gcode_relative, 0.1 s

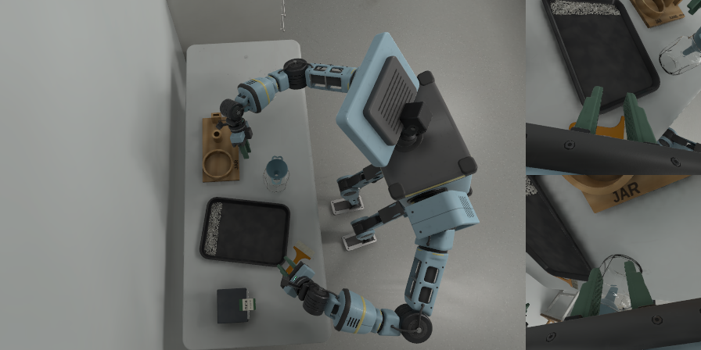R 567 -234 127, -11 53 -84, -40 -80 -45, 29. L 544 236 158, 27 -72 -64, -80 -54 26, 28. Base. Camera 649 393 1562, -8 -34 -94, -97 25 -1

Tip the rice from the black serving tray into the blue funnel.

T1 G91 G1 X9.7 Y19.4 Z-7.1 A1.3 B-0.3 C0.9 S28.9
T2 G91 G1 X10.6 Y-2.3 Z-7.3 A-1.6 B1.0 C3.3 S28.0
